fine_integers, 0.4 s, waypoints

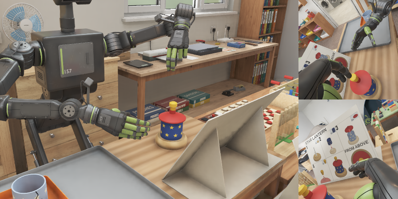R 561 -3 940, 1 95 -32, 100 0 1, 96, tips 15 -13 123, 21 106 124, 4 107 125, -13 107 121, -28 105 102. L 479 229 1082, 1 -1 -100, -61 80 -1, 63, tips 15 -8 124, 24 -86 126, 6 -85 125, -10 -40 66, -21 -39 59. Base. Camera 1316 -549 1373, -73 58 -36, 61 79 3
56136,-263,94032,-14463,-14501,-10480,9600,1506,-1262,12282,2107,10573,12398,383,10665,12529,-1252,10654,12106,-2791,10457,10208,47949,22901,108165,-10029,29695,-184,6252,1503,-814,12419,2370,-8589,12567,639,-8542,12516,-986,-4028,6592,-2099,-3946,5898,0,0,0

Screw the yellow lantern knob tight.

56177,-2238,96093,-14450,-14525,-10446,9600,1551,-1291,12239,2098,10605,12471,388,10682,12527,-1245,10613,12110,-2838,10502,10201,47312,23380,108462,-10031,29747,-142,6264,1502,-846,12419,2368,-8606,12567,643,-8548,12513,-993,-4022,6535,-2146,-3948,5838,-17,7,1
